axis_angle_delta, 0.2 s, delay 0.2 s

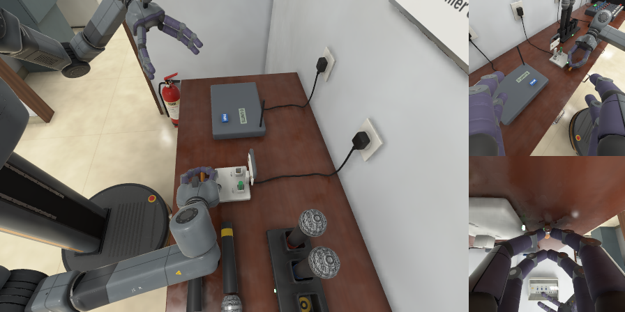R 579 -50 898, -1 79 -62, -100 -3 -3, 6, tips 22 -11 176, 22 14 177, -22 7 174, -22 -6 175. L 528 249 1125, 51 -61 -61, -77 -63 -2, 151, tips 22 88 176, 22 -88 176, -22 -88 176, -22 88 176. Camera 661 -380 1517, 4 54 -84, 100 -9 -1

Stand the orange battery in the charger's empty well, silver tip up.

right position: 0.0 0.1 3.2; rotation: -0.48 -0.61 0.63 14.9; gripper: 0.0; thumb: 0.0 0.9 -0.3; index: 0.0 -1.6 -0.6; middle: 0.0 -0.9 -0.4; ring: 0.0 0.9 -0.4
left position: 0.0 0.0 0.0
